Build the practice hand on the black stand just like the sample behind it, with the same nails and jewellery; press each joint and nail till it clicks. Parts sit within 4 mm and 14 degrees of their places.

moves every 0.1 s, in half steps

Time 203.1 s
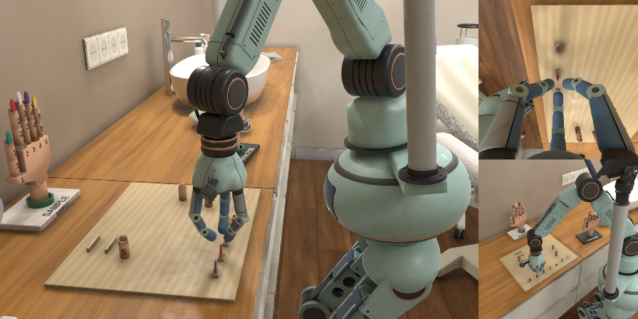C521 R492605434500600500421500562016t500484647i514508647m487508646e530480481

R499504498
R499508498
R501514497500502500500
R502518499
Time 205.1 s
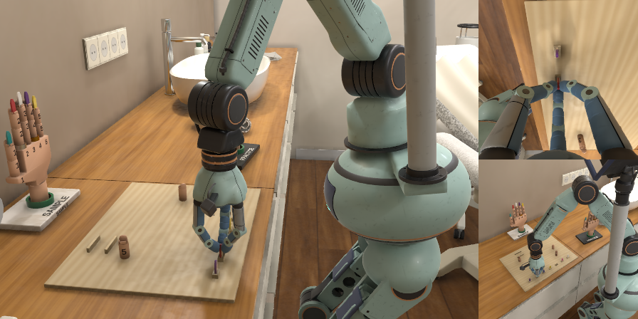C521 R492611434500600500422500563000t500491647i508505647m494503646e528483479

R500496500
R500492500
R499482509500502500500
R500472522
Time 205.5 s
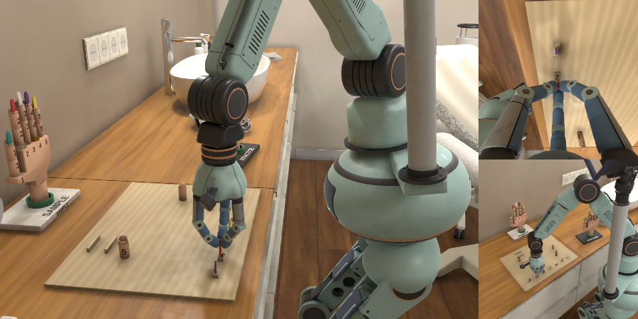C521 R492608435500600500423500564000t500491647i508505647m494503646e528482480

R503462542
R501454560
R500450578500502500500i494494496m503499499
R502448592t500506497i494493496m503498499
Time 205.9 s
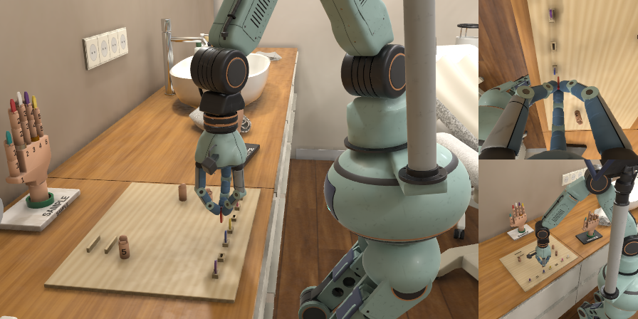C521 R492598450500600500423500564000t500491647i508505647m494504646e533473491

R502448599500504500500i493493495m504498498
R502448599502504499500t500507496i492492494m505497497
R501446600502504499500
R501446600502504499500
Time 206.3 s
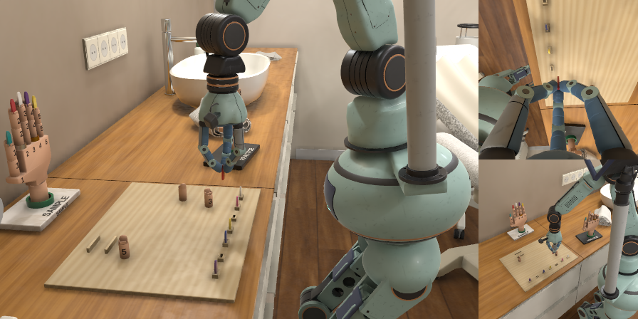C521 R493586472499600499425500567000t500491646i507505646m495503646e544465506

R503448601502504499500
R503448601502504499500
R501448601504504498500
R501450601504504498500
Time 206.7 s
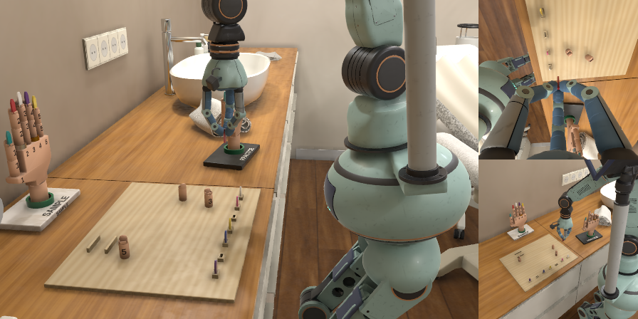C521 R494575494500600499427500569000t500491646i507504646m495503646e557460517

R501450601502504499500
R502450603502506499500
R500452604m504498498
R500452604504504498500
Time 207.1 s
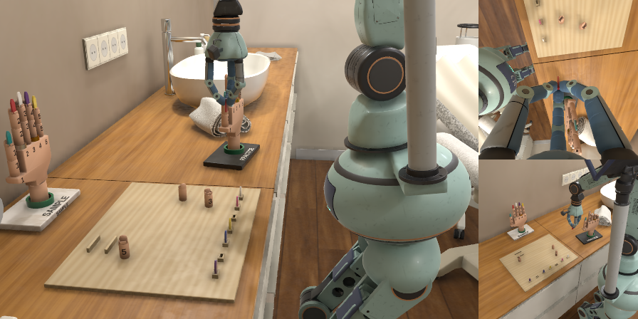C521 R494564517500600499430501571000t500491646i507504646m495503646e569458520

R501452606504504498500
R501456606502504499500
R500460604503504501500
R501464601
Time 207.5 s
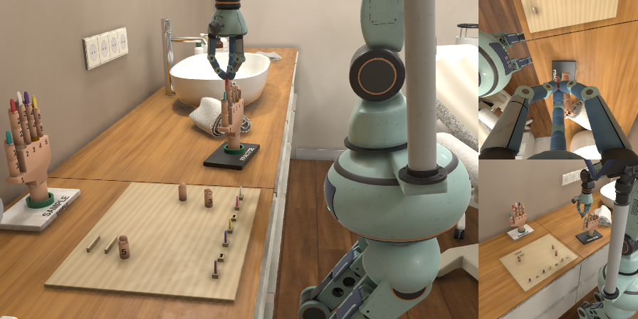C521 R495554539499600499432501573000t500491646i507504646m495503646e572457518

R501472591504502498500
R501478584i492491494m503499498
R500488567
R499496550502502499500
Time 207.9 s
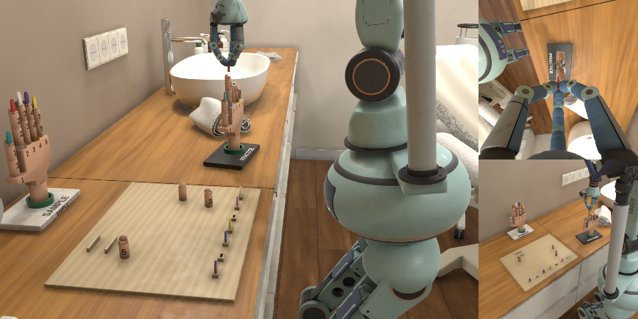C521 R495550556500600499433500574000t500491646i508504646m494503645e569458518

R498500531
R499500518
hold
R499502503
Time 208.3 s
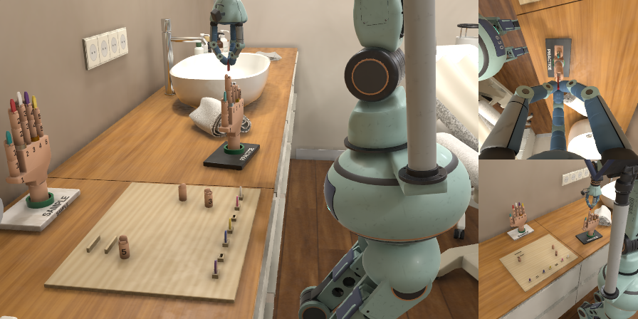C521 R495550559500600500433500574000t500491646i508504646m494504645e567458519

hold
hold
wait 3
R500500500502502499500
R500502500
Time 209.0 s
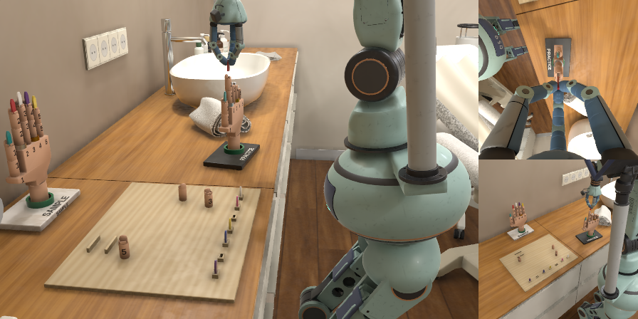C521 R495551559500600500433500575000t500491646i508504646m494504645e566458520

R500504500504504498500
R500508500506506498500
R502510499506506498500
R502512499504504498500
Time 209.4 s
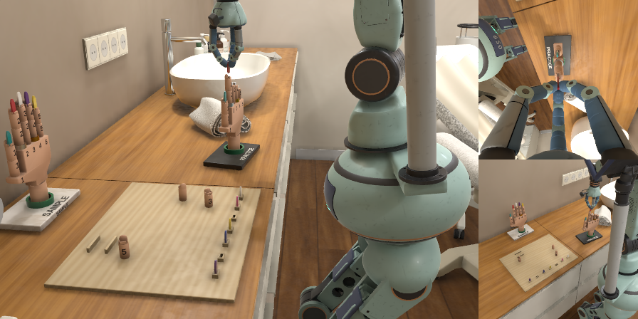C521 R495552559502600504436498577000t500491646i508504646m494504645e566458520

R500512500502502499500
R498514501t500508496m503498499
R500510500
R500506500
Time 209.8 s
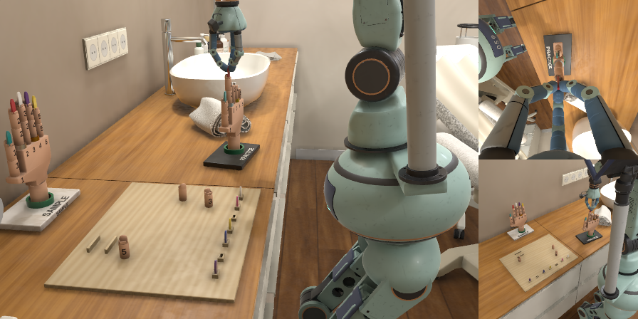C521 R495555559502600504437498578000t500491646i508504646m494503646e565458520

R500504500
hold
Rt500505497i494494496m501499499
Rt500506497i494493496m502499499
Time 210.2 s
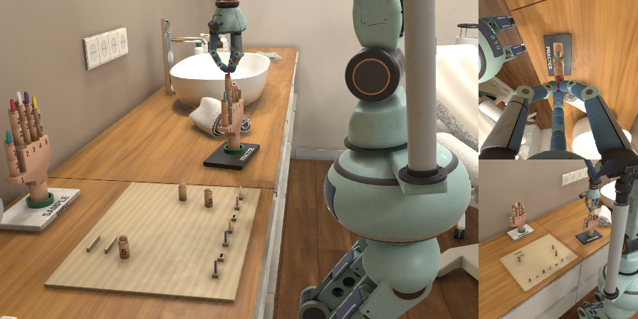C521 R495555559502600504437498578000t500491646i508504646m494503646e565458520

Ri494494496
Rm502499499
Rt500504498i496495497m501499499
Rt500501499i499498499m501500500
R500500500t500499500i501500500m499501500
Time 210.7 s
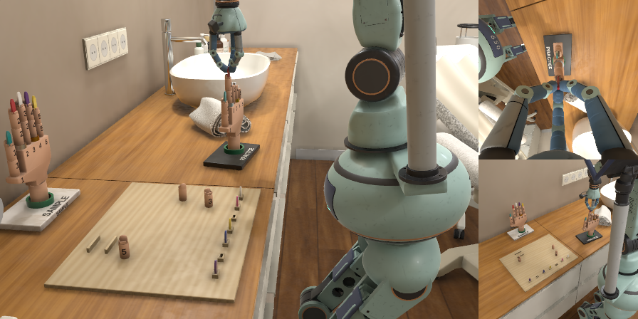C521 R495555559502600504437498578002t500490646i508505647m494504646e565458520

Rt500497500i503502500m497502500
Rt500495500i504502500m495503500
Rt500493500i506503500m494504500
Rt500496500i504502500m495503501
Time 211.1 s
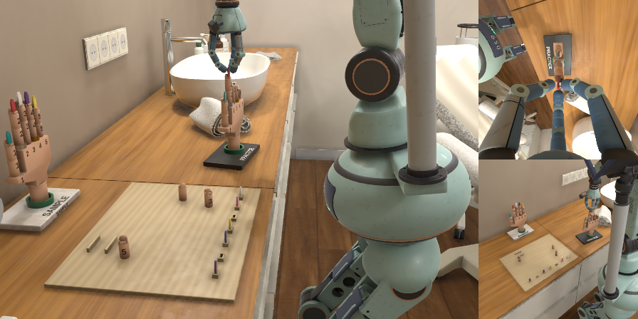C521 R495555559502600504437498578013t500484646i513507647m489507646e565458520

hold
R500498500
R499488498m499500500
R498478496498500501500m499500500
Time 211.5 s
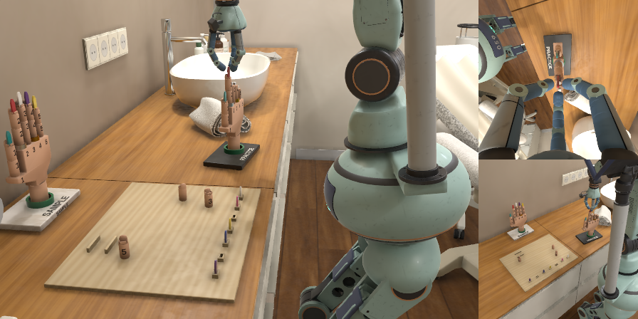C521 R495553559502600504437498578016t500484646i514508647m487508647e565458520

R498474494494500502500
R498476494491500504500
R499486498
hold
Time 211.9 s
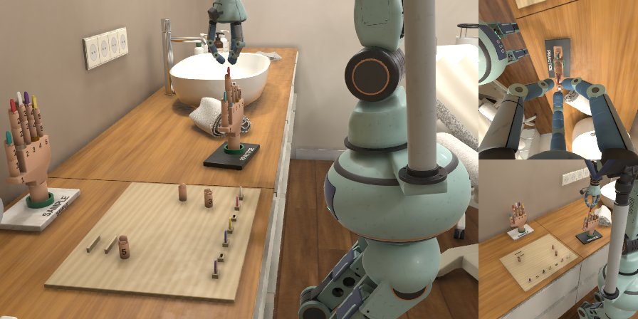C521 R495549558500600500437500578016t500484646i514508647m486508647e567458519

hold
Rt500505500i495498500m504497500
hold
Rt500505500i495497500m505497500
Rt500505500i495497500m505498500
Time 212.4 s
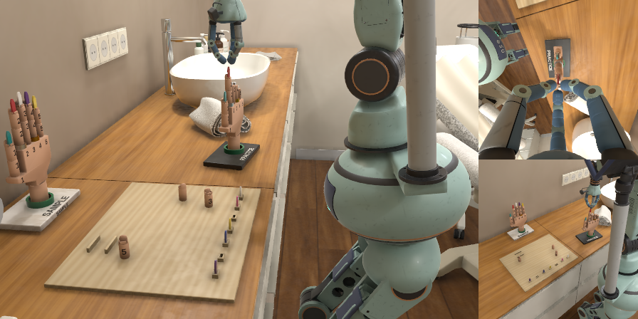C521 R495549558500600500437500578007t500488646i510506647m490505647e567458519

Rt500505500i495497500m505498500
Rt500505500i495497500m505497500
Ri497498499m503498499
R500502500t500504498i494496496m506496496
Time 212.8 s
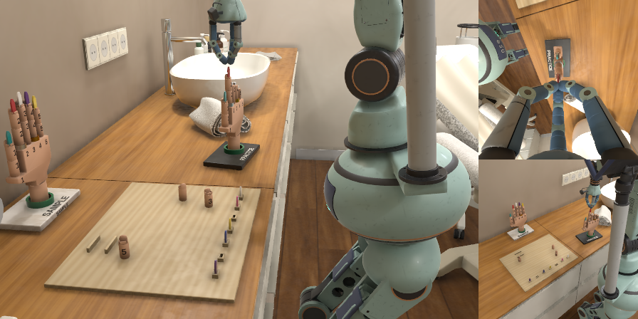C521 R495550558500600500437500578000t500492647i507504648m493504648e567458519

R500506500t500505497i493496496m507496496
R500514500
R500518500t500505498
R500520500
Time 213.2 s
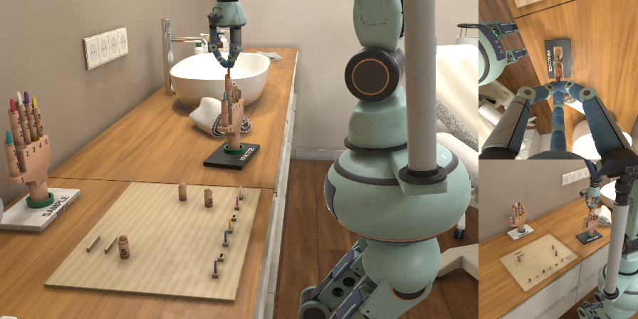C521 R495552558500600500437500578000t500494646i505503647m494503647e566458520

R500518500t500506497i492495495m509495495
R500518500i493495496
Rt500505498
R500506500i493495496
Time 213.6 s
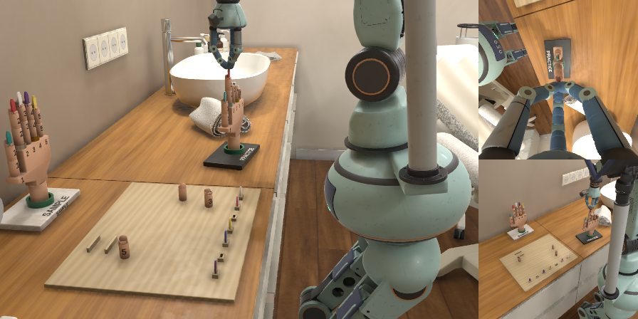C521 R495553558500600500437500578000t500494646i505503646m495503647e566458520

R500494500
R498480501t500501499i497498498m504498497
R500468500t500494499i505502499m496502498
R500472500t500489500i510505500m491505499
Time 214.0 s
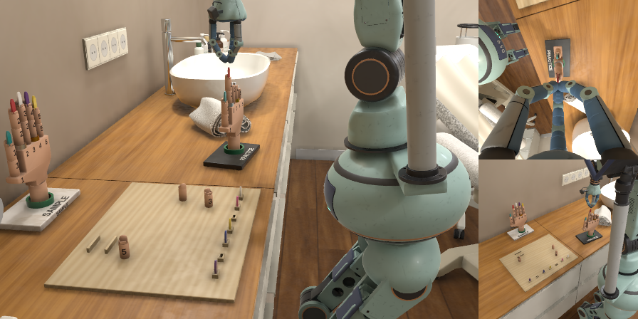C521 R495548558500600500437500578002t500491646i507504646m492504646e567458519

R500482500t500490500i509505500
R500490500
R500496500
hold
hold
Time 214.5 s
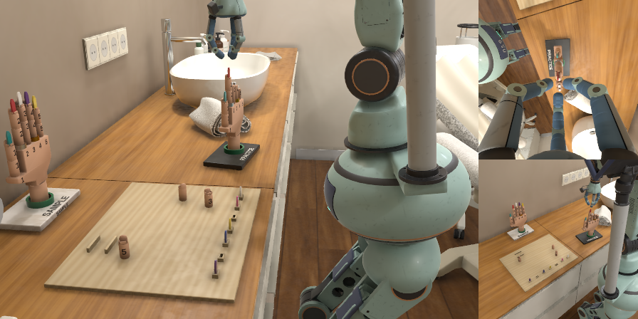C521 R495546558500600500437500578019t500482646i515509647m485509646e568458519

hold
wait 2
R498502490500498500500
R497504477500494500500t500495500i504503500m496503500
R495514457500486500500
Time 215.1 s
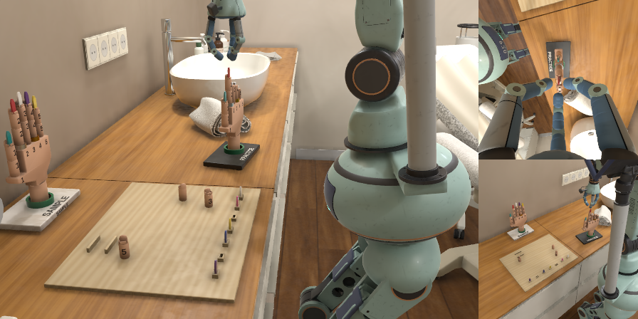C521 R494547555500600500434500575024t500480646i517510647m483510646e568458519

R492528438500476500500m496502500
R486544419500466500500t500499500i502501500
R486554410498456501500
R486566404498448501500
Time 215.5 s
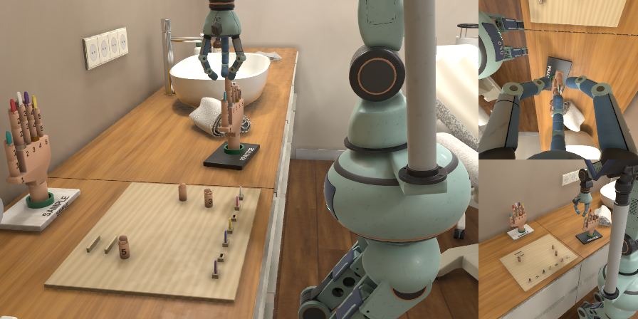C521 R491557537500600501416500554029t500477646i519511647m481511646e569458519

R487570406498444501500
R486574406498438501500
R486574410498436501500
R486576410498436501500
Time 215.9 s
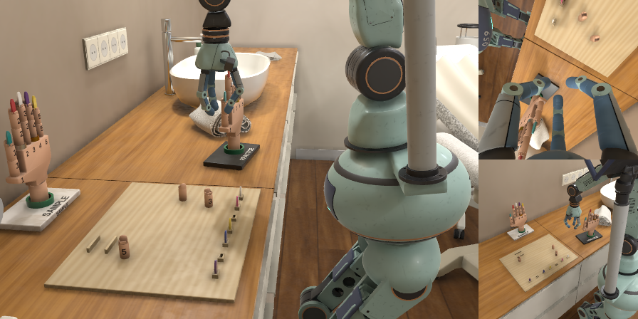C521 R488574517501600501401500510029t500477646i520511647m480511646e560459520

R486578410498438501500
R487578412498442501500
R486576415498446501500
R487572423498454501500
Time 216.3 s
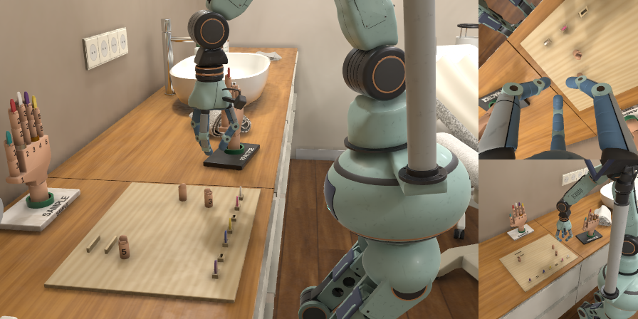C521 R485590498501600501405501468029t500477646i520511647m480511646e544464515

R489564433498464501500
R493552447496474502500
R494538459496482502500
R495524474498490501500
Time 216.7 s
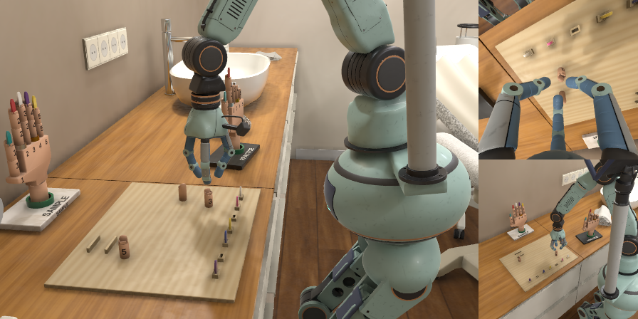C521 R484601487500600500412500452029t500477646i520511647m480511646e534469508

R497514488500496500500
R500506494500498500500
hold
hold
hold
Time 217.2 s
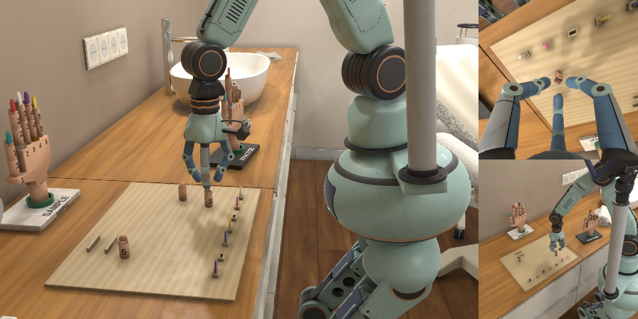C521 R483602486500600500413500450029t500477646i520511647m480511646e532470507

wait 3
R500502500
R500506500
R500512500
R500520500
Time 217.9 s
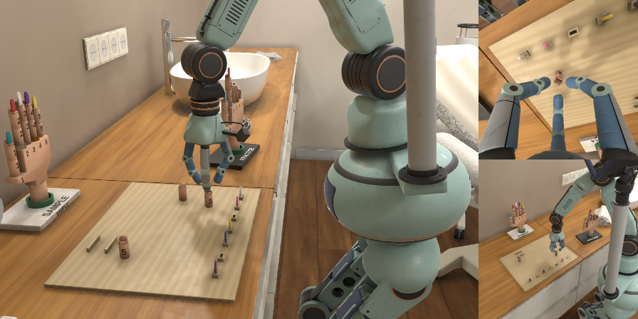C521 R483603486500600500413500450029t500477646i520511647m480511646e531471507

R500532500
R500538500500502500500
R500532500
R500520500
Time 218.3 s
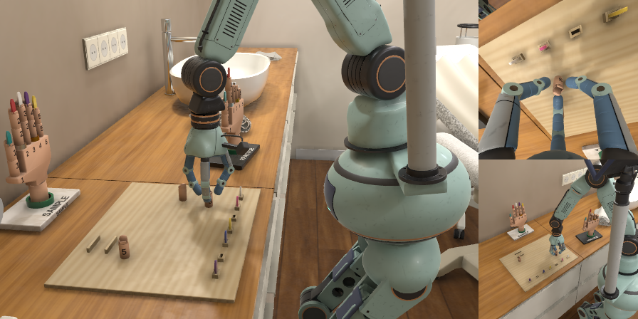C521 R483610486500600500413500451029t500477646i520511647m480511646e526474505

R500508500
hold
hold
Rt500505500i496497500m504498500
hold
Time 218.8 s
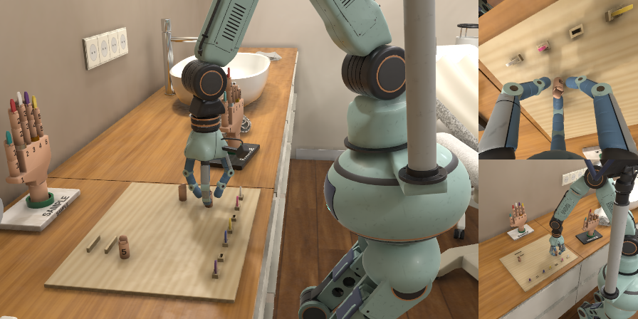C521 R483611486500600500413500451028t500478646i519511647m481511646e525475505

Rt500505500i496497500m504498500
Rt500505500i495498500m504498500
Rt500505500i495498500m504498500
Rt500505500i495498500m504498500
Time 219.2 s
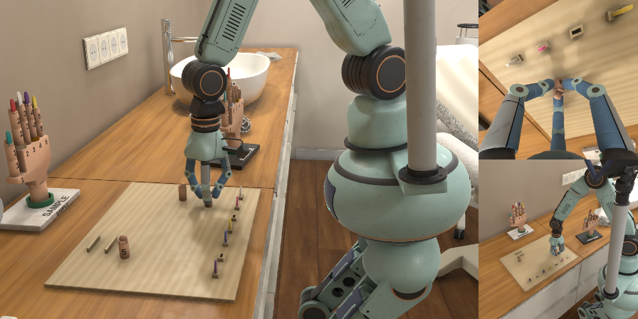C521 R483611486500600500413500451016t500485647i514508647m486508647e525475505

Rt500499500i500499500m504497500
Rt500506497i492495495m507496496
R500502500t500516491i480488487m518489488
Rt500520489i476486483m522488484
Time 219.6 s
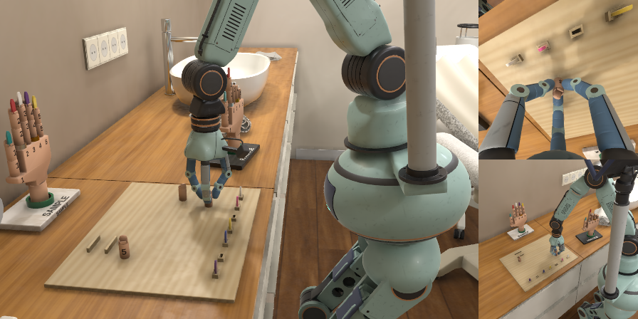C521 R483611486500600500413500451013t500486646i513508646m488507646e525475505

hold
Rm521489486
hold
hold
R501494502
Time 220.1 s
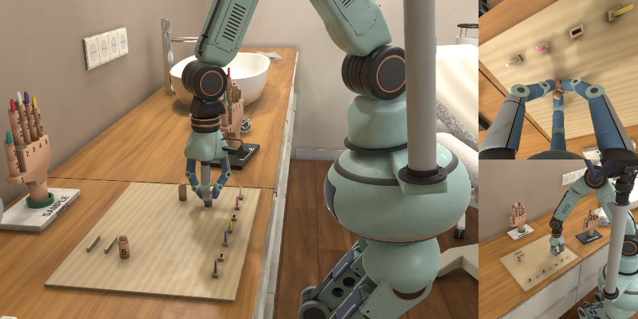C521 R483611486500600500413500451012t500486646i512508646m488507646e525475505

R500484506500498500500
R503470516500496500500
R505456528500494500500
R507438547500492500500
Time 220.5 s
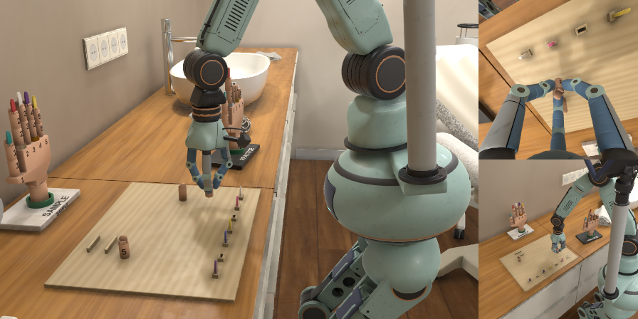C521 R484605489500600500414500449012t500486646i512508646m488507646e530471508

R508426562500488500500
R513418573500482500500t500519489i476485483m522488485
R513414577502478499500t500522487i474483480m524486482
R510416576502476499500t500524485i471482477m527485479
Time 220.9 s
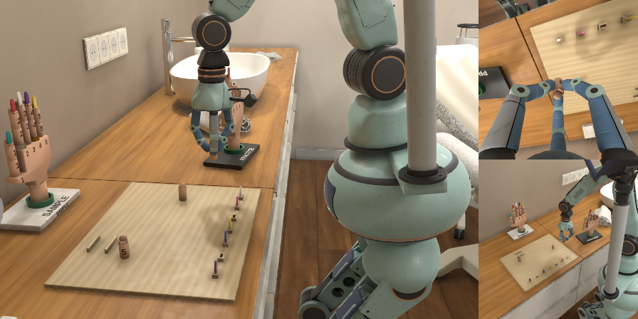C521 R486587504499600500421499438011t500486646i512507646m489506646e547463517

R511416578502474499500t500525484i470481475m528484477
R513414582502472499500
R512416580502472499500m528484478
R511416582502472499500
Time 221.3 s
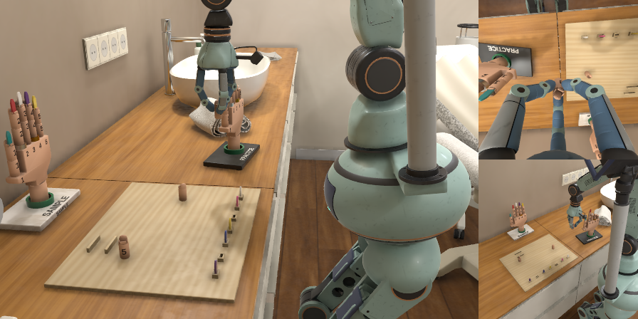C521 R489569521499600499436499423011t500487646i512508646m489506645e563459520

R511420584502472499500
R513424588504472498500
R515426591504474498500
R515436591502476499500
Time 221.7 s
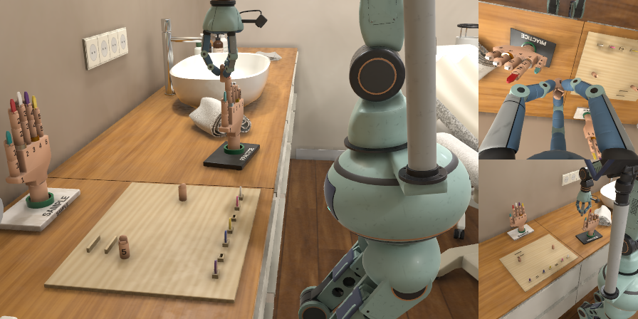C521 R492552540499600499453499412011t500487646i512508646m489506645e571457519

R512448590502480499500
R510468587503482497500
R509494574503486497500
R508518560502490499500
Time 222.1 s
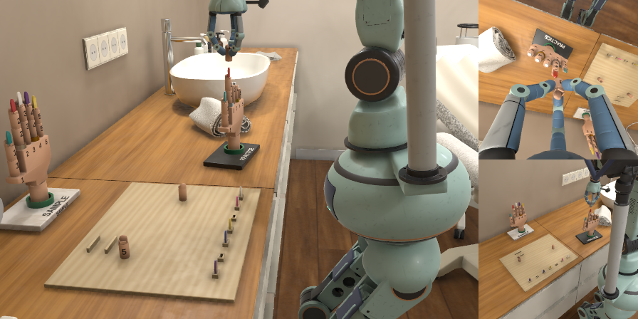C521 R495544559500600499465499406011t500487646i512508646m489506645e568458518

R505534539502494499500
R502538521
R502538510t500523486i473481478m525486481
R502528504t500518490i479484484m520489487
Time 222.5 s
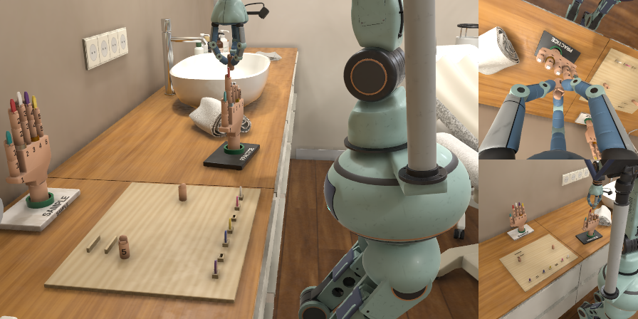C521 R496552564501600500468500405011t500487646i512507646m489507645e564458521

R500516500501498502500
R499508498
R500502500500500500500i478485484
hold
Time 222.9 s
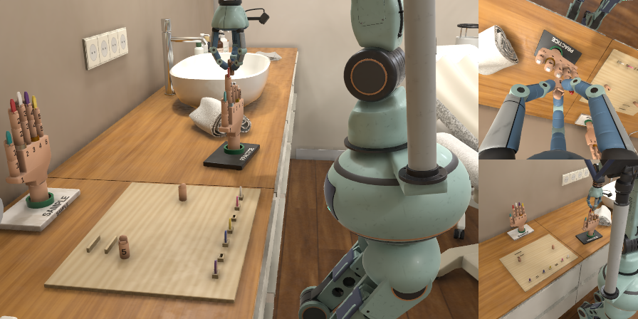C521 R496554564500600500469500405011t500486646i513507646m489507645e564458521

R500500500
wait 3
R500502500
R500506500500498500500
R500510500501496497500
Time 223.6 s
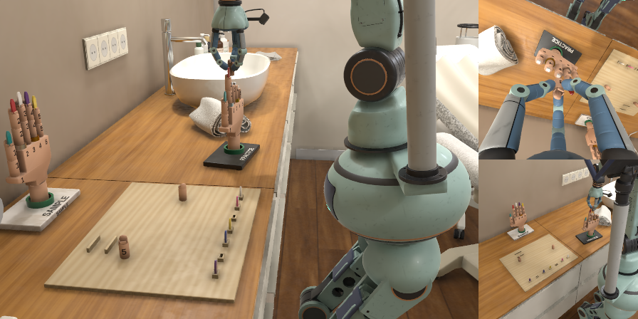C521 R496555564500600500469500405011t500486646i513507646m489507645e564458521

R500514500501494497500
R500516500499496498500
R500518500499498498500
R500518500
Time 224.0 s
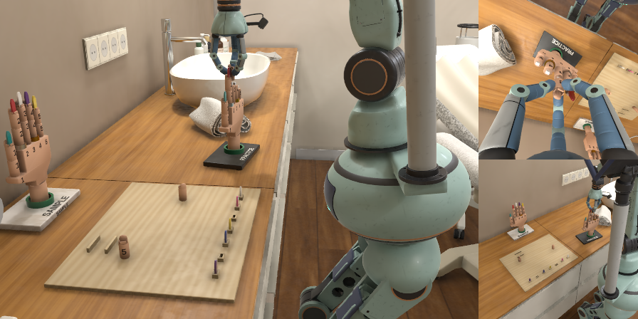C521 R496559564502600500472500404011t500486646i513507646m489507645e561459522

R500518500
R502520499
R500524500t501521488i475483482m522487485
R500526500t501523486i473481479m525485482
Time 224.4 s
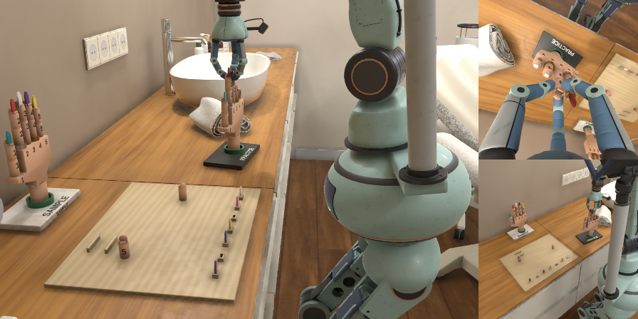C521 R496562564502600500472501404011t500487646i512507646m489507645e560459523

R500522500t501525484i470480475m527484479
Ri469482476m528484478
R500518500t500524485
R500510500
